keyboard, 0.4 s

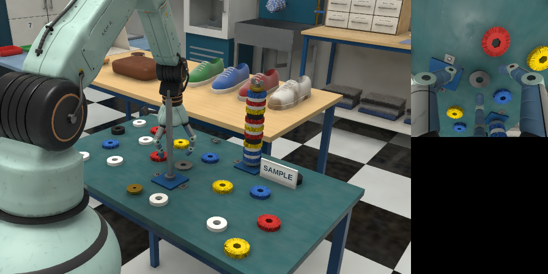R -88 554 1138, 0 100 1, 72 -1 70, 76, tips 0 -46 147, 40 23 146, -40 23 147. Base. Camera 612, 1 41 91, 100 -2 0

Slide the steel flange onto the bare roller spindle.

> d17 f10 s4 e12
